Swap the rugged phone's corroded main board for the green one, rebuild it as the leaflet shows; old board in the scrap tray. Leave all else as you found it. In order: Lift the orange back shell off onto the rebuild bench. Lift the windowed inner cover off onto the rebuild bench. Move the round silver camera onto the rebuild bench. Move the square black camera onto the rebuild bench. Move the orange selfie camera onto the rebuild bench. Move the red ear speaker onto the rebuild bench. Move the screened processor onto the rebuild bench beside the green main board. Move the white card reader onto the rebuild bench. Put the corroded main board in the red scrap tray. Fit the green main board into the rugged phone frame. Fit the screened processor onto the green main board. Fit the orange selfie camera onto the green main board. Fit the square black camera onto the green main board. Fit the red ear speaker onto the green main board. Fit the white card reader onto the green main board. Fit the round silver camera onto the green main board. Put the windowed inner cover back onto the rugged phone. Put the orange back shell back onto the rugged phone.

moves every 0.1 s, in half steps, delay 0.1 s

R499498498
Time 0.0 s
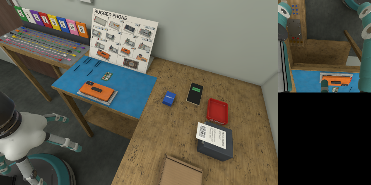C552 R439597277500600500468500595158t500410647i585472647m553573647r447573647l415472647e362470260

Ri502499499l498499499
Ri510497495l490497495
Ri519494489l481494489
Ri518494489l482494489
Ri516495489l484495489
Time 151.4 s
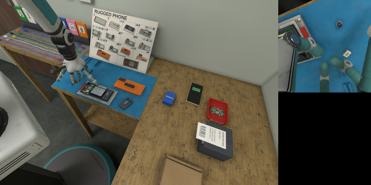C552 R422638385501600500506500600020t500482633i609464632m510514633r489514633l389464631e415485338

R479514541501474502500
R489514522501486502500
R497508506
hold
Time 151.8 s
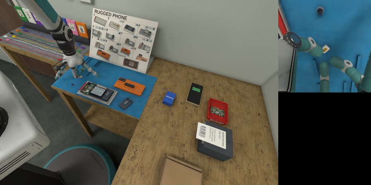C552 R417641395500600499486501599020t500482633i612464630m510514633r489514633l389464631e412490344

hold
hold
R499504498500492500500
R500510500500482500500
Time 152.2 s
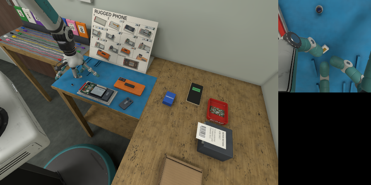C552 R417641395500600500485500599020t500482633i612464629m510514633r489514633l389464631e413491344

R502516499502480499500
R502520499502482499500
R501520497500488500500
R501514497
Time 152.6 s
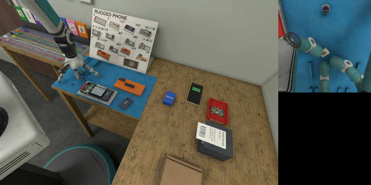C552 R417645396500600500472500596020t500482633i612464629m510514633r489514633l389464631e413493346

R501506497
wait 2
Rt500502500m499498500r501499500
Rt500505500m497496500r503496500
Rt500505500
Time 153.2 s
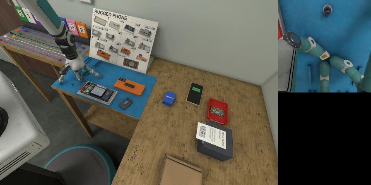C552 R417647396500600500470500596019t500482633i612464629m510514633r489514633l389464631e413495348

Rt500505500m496496500r503496500
Rt500505500m496495500r503496500
Rt500501499m499499499r501499499
Rt500502498i498501502m499497497r502498498l500499500
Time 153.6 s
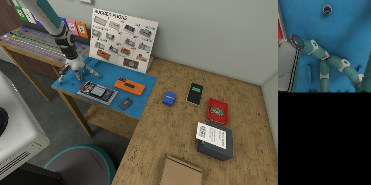C552 R417647396500600500470500596010t500487634i612464629m507511634r492511634l389464631e413494347

Ri496501504l502500501
Ri495501504r501498498l502501502
R499492498i494502505l502501502
R499482498i496501503m498498498l504502503
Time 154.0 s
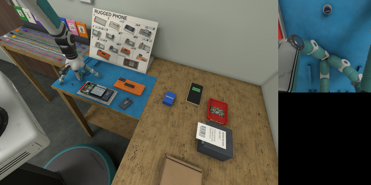C552 R417647396500600500470500596010t500487633i611464631m508510634r492511634l390464632e413494347

R501472497i497501503l502501502
R501468497
R501478497i498501502l502501502
R499490498i501500499l501500500
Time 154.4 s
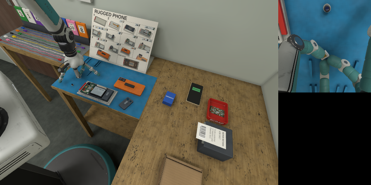C552 R417642396500600500470500596010t500487633i606466635m508510633r492511633l392465634e413491345

hold
hold
R502488495500502500500i499500500
R505478488500506500500
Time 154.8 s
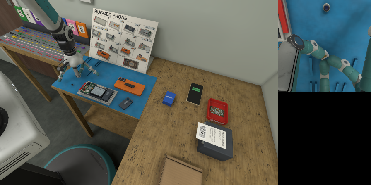C552 R417641396500600500470500596010t500487633i606466635m508510633r492511633l397466637e412491344

R516474474500516500500i497501502
R527480456500528500500
R539488436500540500500
R547494426501548497500
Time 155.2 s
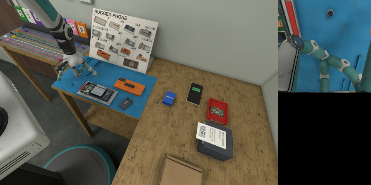C552 R420637391500600500482500598010t500487633i604466636m508510633r492511633l397467638e414486340

R548498420501550497500
R547500421499550498500
R542504430499546498500
R535508443499536498500
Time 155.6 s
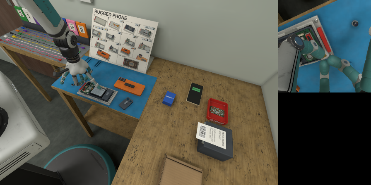C552 R430637375501600500518500598010t500487633i603467637m508510633r492511633l397467638e420482333

R522514464500522500500
R510518481500512500500
R502512492
hold
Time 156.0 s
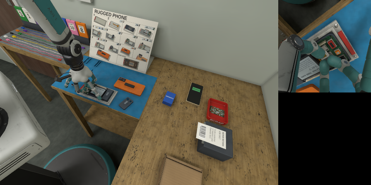C552 R435640367501600499536500593010t500487633i603467637m508510633r492511633l397467638e424482332

R501498497
hold
hold
hold
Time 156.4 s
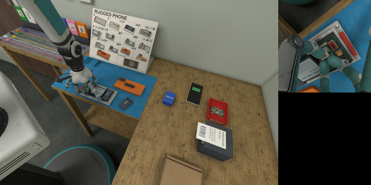C552 R436640367501600499536500593010t500487633i603467637m508510633r492511633l397467638e424482333

R499504498
R499510498
R499512498
R499508498
R501504497502500499500
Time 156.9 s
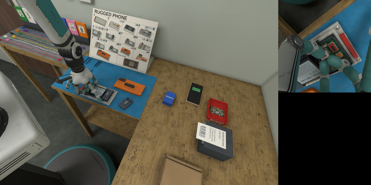C552 R435642367501600499536500593010t500487633i603467637m508510633r492511633l397467638e424484334

R501500497
hold
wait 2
Rt500501499m499499499r501499499l497499498
Rt500500499m500499500r500499500l499500500
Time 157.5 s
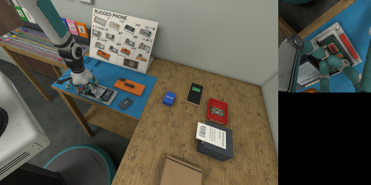C552 R435643367502600500536500593010t500487633i603467637m508510633r492511633l397467638e424484335

Rt500499500m500501500r500501500
Rt500499500m501501500r499501500
Rt500498500m501502500r499502500l501500501
Rr498502500l500499500
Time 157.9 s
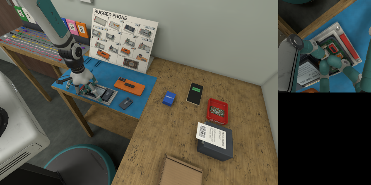C552 R435643367502600500536500593011t500487633i603467637m508510633r492511633l397467638e424484335

Rt500496500m502503500r498503500l501500500
Rt500497501m502504501l500501500
R499494498t500497501m502503501l500501500
R499486498l499500500
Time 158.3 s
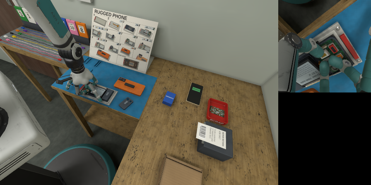C552 R435643367502600500536500593017t500483632i603467637m509513633r490513633l398467638e424484335

R501476497t500500501i503499498r500499500l497499498
R501470497t500501500i506498495m500499500r501499500l494498495
R501474497i507498494m499499499l493497494
Rt500501499i506498495
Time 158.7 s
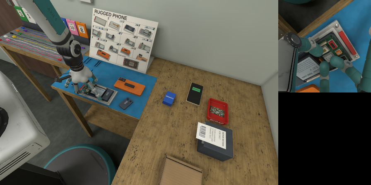C552 R435640367502600500536500593019t500482634i604466636m510514634r490514633l396466637e423481332

R501496497i505498496
Rl496499496
Rl497499497
R497498499500496500500t500501499r501499499
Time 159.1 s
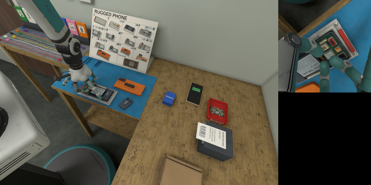C552 R436637367502600500536500593017t500483633i613463629m510513633r490513633l390464632e423480330

R494498501500486500500t500503498i499500501m498497498r502497498l498499498
R486498503500470500500t500501500i500500499m499499500r501499500l497499497
R477498508500454500500t500502499i500501500m499498499r501499499l498499498
R470498511498438501500t500505497i498501502m497496497r503496497l500501500
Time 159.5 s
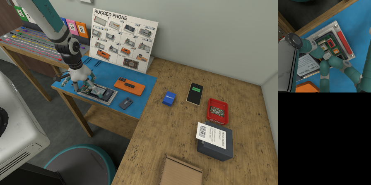C552 R434637367502600500526500597013t500485631i612463630m509512632r492511632l390464632e422480331

R465498514498424501500t500500501i502499498m500499500r500499500l497499497
R463498515499418503500i504498496m500501501r499501501
R460498514501416502500i503499497m501502502r499502502l496499496
R460498514501416502500t500499501l496499496
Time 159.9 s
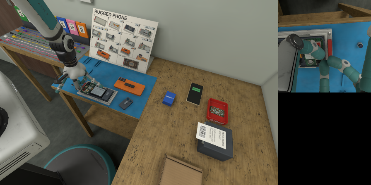C552 R427637371501600499474501597010t500486632i611464631m508510631r492510631l390464632e418481332

R460498514501416502500
R461500516498416501500i502499498l498499498
R463500515500416500500i503499497
R465502514501422502500l496499497
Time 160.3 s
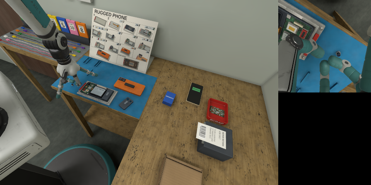C552 R418637375501600500423501563013t500485633i611464631m508512632r492511632l390464631e413481334

R468506512501430502500i501500499l497499497
R475512509501446502500i501500499
R484516504501468502500
R494514501500486500500i502499498
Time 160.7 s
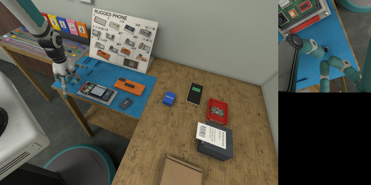C552 R412639378500600500402500518013t500485633i611464631m508512632r492511632l387463629e409483336

R499506498500494500500
hold
Ri501500499
hold
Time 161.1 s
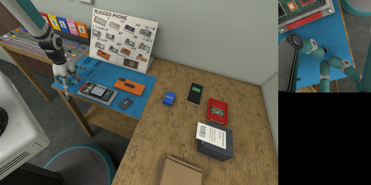C552 R411641378500600500401500510013t500485633i613463629m508512632r492511632l387463629e409485338

R499502498
R499510498
R499516498i502499498
R502520499
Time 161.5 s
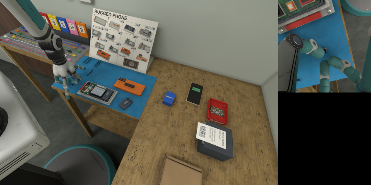C552 R411642378500600500401500511013t500485633i611464631m508512632r492511632l387463629e409485339

R501520497
R501514497i501500499
R499506498
hold
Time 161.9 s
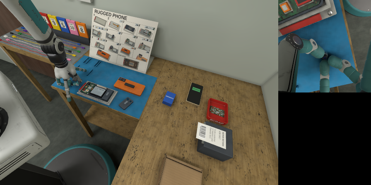C552 R411646378500600500401500511013t500485633i613463629m508512632r492511632l387463629e409488342

hold
R501498497
hold
Rt500504500m498497500r502497500
Rt500505500m497496500r503496500
Rt500505500
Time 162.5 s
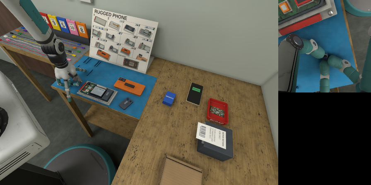C552 R411647378500600500401500511010t500487633i611464631m508511633r492510633l387463629e409489342

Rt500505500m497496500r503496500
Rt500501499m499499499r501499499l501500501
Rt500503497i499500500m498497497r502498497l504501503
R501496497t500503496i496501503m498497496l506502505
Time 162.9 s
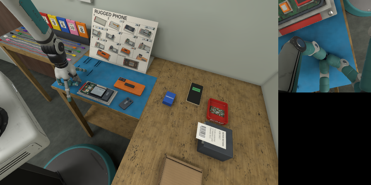C552 R411647378500600500401500511006t500490634i611464631m507509634r493508634l387463629e409488342

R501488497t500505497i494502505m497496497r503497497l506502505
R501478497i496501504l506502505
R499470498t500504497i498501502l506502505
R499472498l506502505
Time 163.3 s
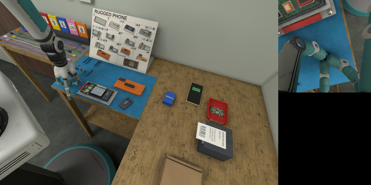C552 R411644378500600500401500511005t500490633i603466638m507509633r493509633l394466635e409487341

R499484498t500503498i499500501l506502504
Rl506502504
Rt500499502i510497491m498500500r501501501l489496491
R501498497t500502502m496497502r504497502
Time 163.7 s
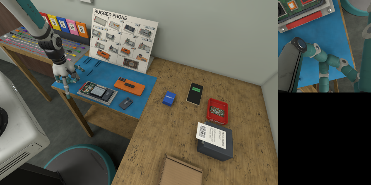C552 R411641378500600500401500511000t500493631i602467638m506506632r494506632l401468640e409485338

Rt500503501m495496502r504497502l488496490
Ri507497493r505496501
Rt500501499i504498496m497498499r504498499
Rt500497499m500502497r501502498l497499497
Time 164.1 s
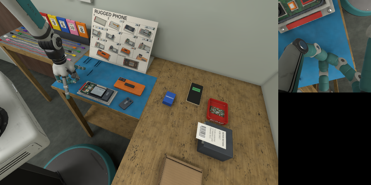C552 R411641378500600500401500511000t500493634i610464632m506505637r494505636l390464632e409485338

Rt500493498i504499496m502506496r498506496
Rt500493499m503507497r497507497
Rm501505498r498505498
Rt500498500
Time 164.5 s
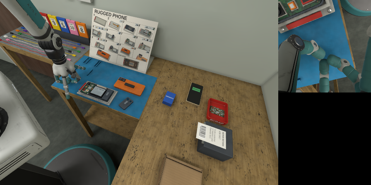C552 R411641378500600500401500511010t500487633i610464631m508510633r492510633l389464631e409485338

hold
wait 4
R501498497500508500500t500498500m502502500r499502500
R499498498500516500500t500494500m504505500r497505500
R498498501500530500500t500494500m504505500r496505500
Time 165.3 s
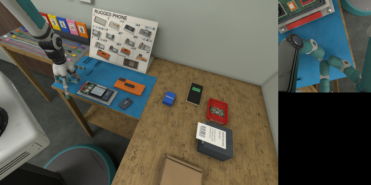C552 R411641378500600500401500513013t500485633i610464631m508512633r491512632l389463630e409485338

R495498503502544499500m503504500r497504500
R494498506502558499500t500498500
R494500506500564500500
R496500505500560500500
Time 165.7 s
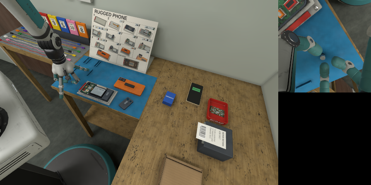C552 R410641379500600500409500542025t500479633i610464631m512517633r488516632l388463630e408485338

R496500502500552500500
R496498502500538500500
R498500501500522500500
R499500498500510500500
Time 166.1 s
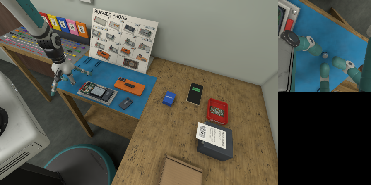C552 R409641380500600500432500573026t500479633i610464631m512517633r488517632l388463630e408485339

hold
hold
hold
R501504497
R500510496
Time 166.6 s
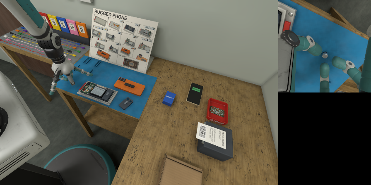C552 R409642381500600500435500576026t500479633i610464631m512517633r488517632l388463630e408486339

R499512494
R499512494
R500510496
R501506497
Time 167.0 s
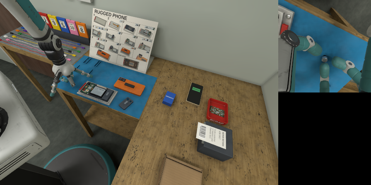C552 R409644380500600500435501576026t500479633i610464631m512517633r488517632l388463630e408487341

R500502500
R500500500
R500498500r500501501
R500498500
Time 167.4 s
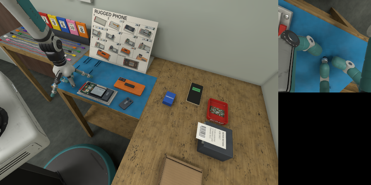C552 R409645380500600500435500576025t500479633i610464631m512517633r488516632l388463630e408488342

R501500502
R500500500
R500500500r499501502
R500500500
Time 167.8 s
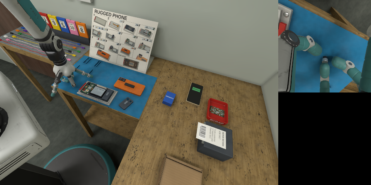C552 R409645381500600500435500576025t500479633i610464631m512517633r488516632l388463630e408488342

R500500500r499502502
hold
R499502498
R500502500
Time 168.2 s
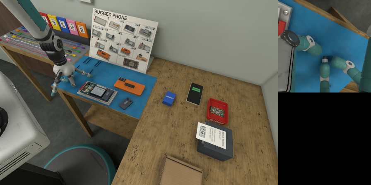C552 R409645381500600500435500576026t500479633i610464631m512517633r488517633l388463630e408488342

Rr500499500
R501498502r500499499
R499498503
R500496504
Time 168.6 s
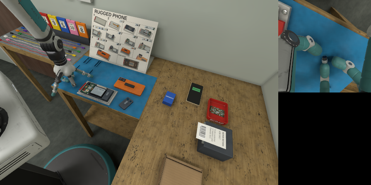C552 R409646382500600500435501576026t500479633i610464631m512517633r487518633l388463630e408489343

R500492504
R500488504
R498486501
R499484498
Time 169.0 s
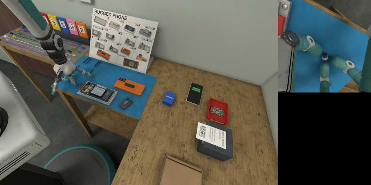C552 R409645383500600500435500576026t500479633i610464631m512517633r487517633l388463630e408489342

R500484496
R502484495
hold
hold
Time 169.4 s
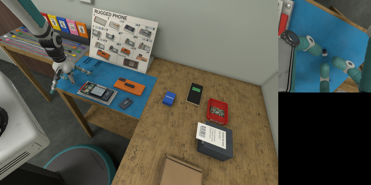C552 R408642383500600500435500576026t500479633i610464631m512517633r487517633l388463630e408486340

hold
R499504494501498502500
R500510491501494502500
R503512489500494500500
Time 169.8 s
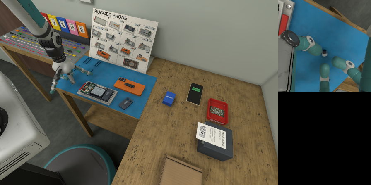C552 R408642383500600500434500575026t500479633i610464631m512517633r487517633l388463630e408486340

R503512489500494500500
R501510493
R500508496
hold
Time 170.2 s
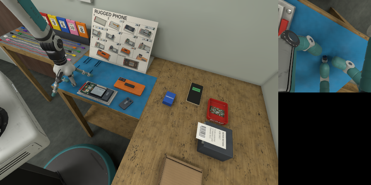C552 R409645381500600500431500573026t500479633i610464631m512517633r487517633l388463630e408488342

R500500500
hold
R498498501
R498498501
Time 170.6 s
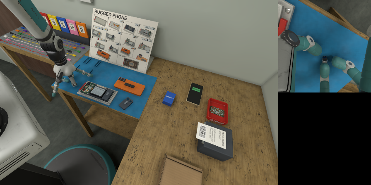C552 R409645382500600500431500573026t500479633i610464631m512517633r488517632l388463630e408489342

hold
R500500500r500501501
R501500502
hold
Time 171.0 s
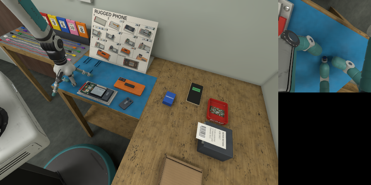C552 R408645382500600500431500573026t500479633i610464631m512517633r488517632l388463630e408489343

R500500500
R500500500r500501502
R500500500
R500500500
